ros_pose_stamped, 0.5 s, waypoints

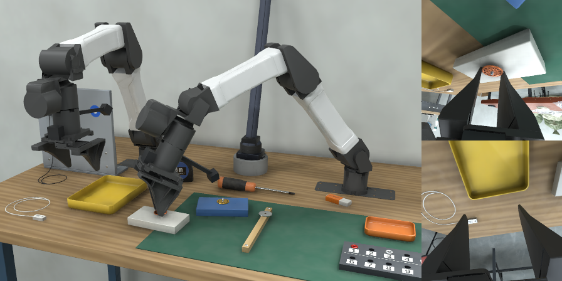R 396 -295 916, 0 0 -100, 0 100 0, 75. L 398 -95 834, 31 -40 -86, 77 64 -2, 29. Camera 1274 357 1277, -90 -34 -28, -35 94 -1
right_pose: {position: {x: 0.3963, y: -0.2948, z: 0.9159}, orientation: {x: 0.002, y: -1.000, z: -0.001, w: 0.002}}
right_gripper: {position: 0.0750}
left_pose: {position: {x: 0.3983, y: -0.0952, z: 0.8341}, orientation: {x: 0.406, y: 0.876, z: -0.119, w: 0.232}}
left_gripper: {position: 0.0288}

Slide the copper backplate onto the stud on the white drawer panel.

right_pose: {position: {x: 0.3963, y: -0.2947, z: 0.9159}, orientation: {x: 0.002, y: -1.000, z: -0.001, w: 0.002}}
left_pose: {position: {x: 0.3976, y: -0.0960, z: 0.8343}, orientation: {x: 0.406, y: 0.876, z: -0.122, w: 0.231}}
left_gripper: {position: 0.0433}
